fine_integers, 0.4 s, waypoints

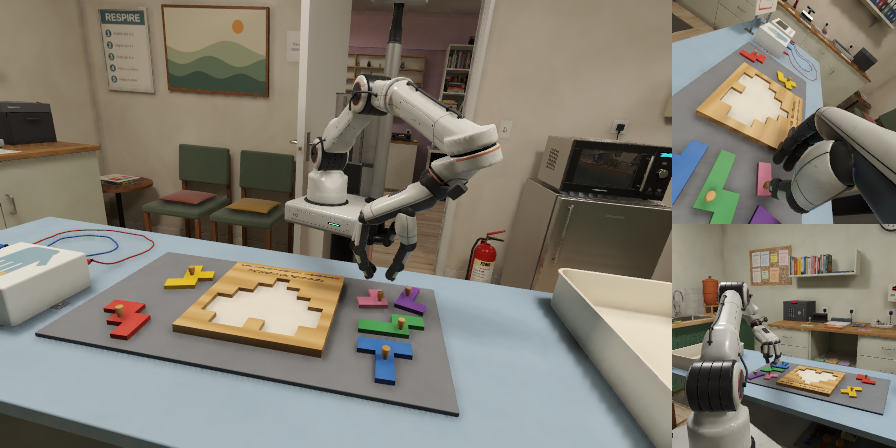R 539 412 96, -1 1 -100, 16 -99 -1, 21, tips 21 45 176, 33 87 178, 9 88 178, -14 57 94, -30 56 85. Base. Camera 1150 615 404, -84 -43 -32, -48 88 7
53863,41158,9579,-31259,-2496,89,2074,2108,4529,17631,3350,8714,17806,912,8753,17784,-1392,5709,9418,-2987,5567,8464,0,0,0

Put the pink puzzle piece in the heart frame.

52851,41658,7922,-31259,-2497,86,2103,2089,4537,17633,3345,8764,17786,910,8779,17785,-1402,5789,9395,-2947,5572,8469,-2,-6,0
